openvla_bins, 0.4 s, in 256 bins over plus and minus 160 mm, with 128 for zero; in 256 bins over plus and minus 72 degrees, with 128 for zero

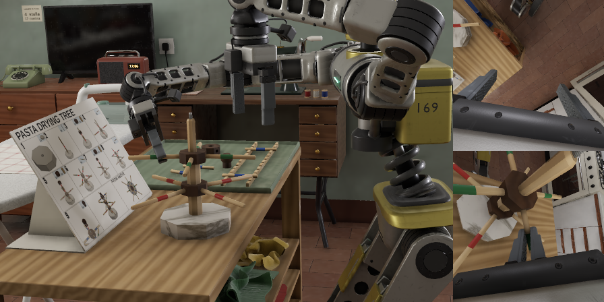R -149 10 1719, 35 79 -51, -8 -52 -85, 9. L 47 -69 1335, 4 97 24, 40 21 -89, 110. Base. Camera 1391, -4 -97 -24

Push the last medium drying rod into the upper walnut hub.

133 128 127 128 128 128 0 128 128 128 128 128 128 255 128 128 128
